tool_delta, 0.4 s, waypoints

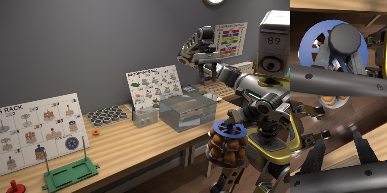R 292 344 959, 9 94 -33, -96 0 -28, 51. L 351 461 779, -24 71 67, 94 -1 34, 25. Base. Camera 1617, 0 41 91, 100 0 0

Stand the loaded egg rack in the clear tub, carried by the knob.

R500499500 L503501497500501500475 B491501362
